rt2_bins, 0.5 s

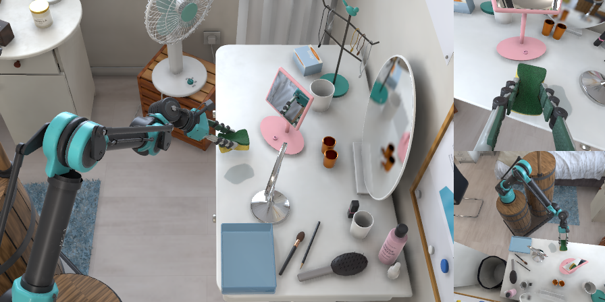R 109 754 75, 46 62 -64, 80 -59 0, 39. Camera 866 -72 1541, -40 43 -81, 72 70 2

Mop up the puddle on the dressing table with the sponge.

0 152 108 123 127 128 198 172
